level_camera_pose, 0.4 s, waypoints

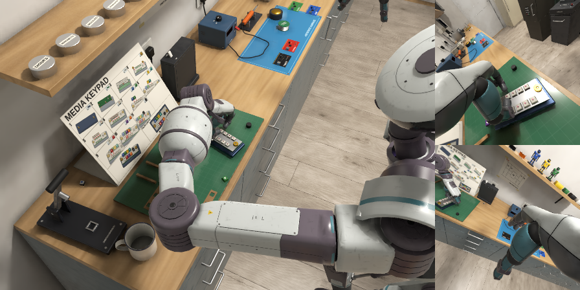R 486 692 1161, 0 100 0, -86 0 51, 119, tips 21 -14 152, 30 130 154, 6 130 155. L 21 1056 955, -4 100 -4, -60 -5 -79, 10, tips 24 -36 132, 26 -79 136, 9 -54 85. Camera 1097, 1 77 64, 100 -1 0
R621673540500600500414500551119t500500500i500500500m500500500 L505764489496600496440495421010t500500500i500500500m500500500

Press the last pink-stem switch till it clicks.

L506762489497600496440495420015t500504501i500499499m500500507
